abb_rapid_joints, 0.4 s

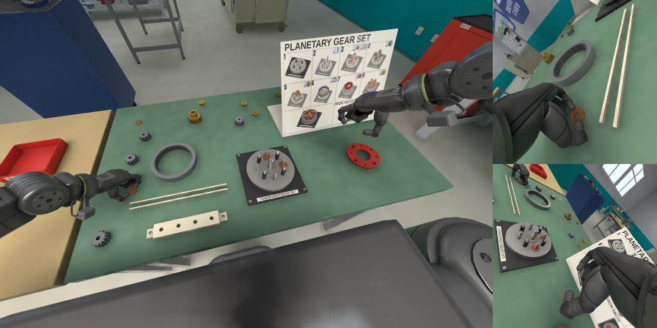R joints 90 106 -73 132 106 -65 -8, 353 -342 181, 1 0 -100, 82 58 0, 26, tips 14 13 90, 13 66 92, 5 37 62, -8 34 55, -18 33 49. L joints 77 88 -99 126 76 -35 1, 404 288 -2, 1 0 -100, -77 64 -1, 12, tips 15 -22 91, 15 -56 92, 5 -37 56, -9 -34 51, -18 -33 46. Torso joints 642. Base. Head -13 57. Camera 120 -15 479, 53 -12 -84, -22 -98 0
T_ROB_R: MoveAbsJ [89.7,105.6,-73.2,131.9,106.0,-65.2,-8.4], vmax, fine, tool0;
T_ROB_R: g_MoveTo 26.0;
T_ROB_R: Set_thumb [13.6,12.7,90.2];
T_ROB_R: Set_index [13.1,65.9,92.0];
T_ROB_R: Set_middle [5.3,36.7,61.9];
T_ROB_R: Set_ring [-8.5,33.9,55.1];
T_ROB_R: Set_little [-18.3,33.5,49.3];
T_ROB_L: MoveAbsJ [77.0,88.1,-99.2,126.0,75.5,-35.1,0.8], vmax, fine, tool0;
T_ROB_L: g_MoveTo 12.1;
T_ROB_L: Set_thumb [14.7,-21.6,90.6];
T_ROB_L: Set_index [14.8,-55.6,91.5];
T_ROB_L: Set_middle [5.2,-37.0,55.9];
T_ROB_L: Set_ring [-8.6,-33.8,50.8];
T_ROB_L: Set_little [-18.0,-33.0,45.6];
Set_torso [642.1];
Set_base [0.0,0.0,0.0];
Set_head [-12.5,56.9];

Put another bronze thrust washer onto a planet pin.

T_ROB_R: MoveAbsJ [89.7,105.6,-73.2,132.0,106.1,-65.2,-8.4], vmax, fine, tool0;
T_ROB_R: g_MoveTo 26.1;
T_ROB_R: Set_thumb [13.5,12.7,90.2];
T_ROB_R: Set_index [12.8,66.0,92.0];
T_ROB_R: Set_middle [5.3,36.7,61.4];
T_ROB_R: Set_ring [-8.5,33.9,54.6];
T_ROB_R: Set_little [-18.1,33.5,49.4];
T_ROB_L: MoveAbsJ [78.8,89.6,-96.7,127.6,78.9,-38.6,-0.3], vmax, fine, tool0;
T_ROB_L: g_MoveTo 0.0;
T_ROB_L: Set_thumb [15.0,-25.9,88.7];
T_ROB_L: Set_index [15.7,-49.4,89.4];
T_ROB_L: Set_middle [5.2,-38.0,52.9];
T_ROB_L: Set_ring [-8.4,-35.0,47.7];
T_ROB_L: Set_little [-16.8,-33.9,44.2];
Set_base [0.0,0.1,0.0];
Set_head [-12.3,56.9];
